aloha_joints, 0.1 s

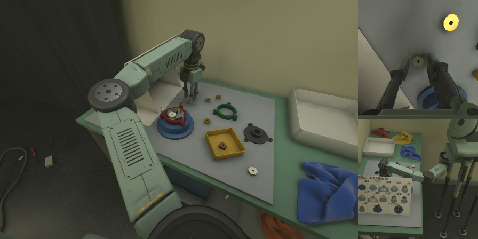R joints -56 104 84 78 78 99 7, 790 155 50, 0 0 -100, -52 -85 0, 38. Torso joints 577. Base. Head 18 45. Camera 233 25 459, 67 22 -71, 31 -95 0
[-0.972, 1.809, 1.464, 1.363, 1.355, 1.721, 0.126, 0.32, 0.577, 0.000, 0.000, 0.000, 0.314, 0.786]

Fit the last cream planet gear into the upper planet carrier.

[-0.978, 1.791, 1.476, 1.379, 1.368, 1.703, 0.121, 0.32, 0.577, 0.000, 0.000, 0.000, 0.313, 0.786]
